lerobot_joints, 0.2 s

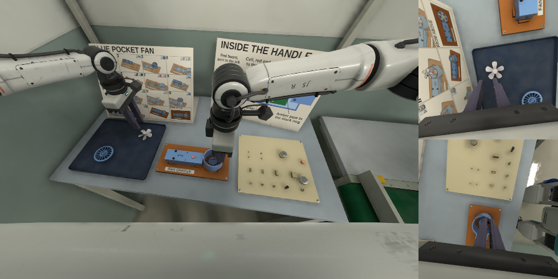R joints 97 21 -100 112 -86 81 8, 359 -39 84, -1 -1 -100, -99 13 1, 7. L joints 94 44 -108 77 96 -76 -66, 543 304 43, 0 0 -100, -99 14 0, 28. Torso joints 341. Base. Head 0 55. Camera 142 0 493, 57 0 -82, 0 -100 0
{"right_j1.pos": 96.9, "right_j2.pos": 20.7, "right_j3.pos": -100.2, "right_j4.pos": 112.1, "right_j5.pos": -86.2, "right_j6.pos": 81.1, "right_j7.pos": 8.2, "right_grip.pos": 6, "left_j1.pos": 94.3, "left_j2.pos": 44.0, "left_j3.pos": -107.8, "left_j4.pos": 77.5, "left_j5.pos": 96.3, "left_j6.pos": -76.4, "left_j7.pos": -65.6, "left_grip.pos": 22, "t1.pos": 341.3, "forward.pos": 0.0, "left.pos": 0.0, "turn_left.pos": 0.0, "pan.pos": 0.0, "tilt.pos": 55.0}

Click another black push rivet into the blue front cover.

{"right_j1.pos": 95.6, "right_j2.pos": 10.3, "right_j3.pos": -98.8, "right_j4.pos": 100.0, "right_j5.pos": -85.7, "right_j6.pos": 81.5, "right_j7.pos": 6.5, "right_grip.pos": 0, "left_j1.pos": 94.3, "left_j2.pos": 44.0, "left_j3.pos": -107.8, "left_j4.pos": 77.5, "left_j5.pos": 96.3, "left_j6.pos": -76.3, "left_j7.pos": -65.6, "left_grip.pos": 22, "t1.pos": 341.3, "forward.pos": 0.0, "left.pos": 0.0, "turn_left.pos": 0.0, "pan.pos": 0.0, "tilt.pos": 55.0}
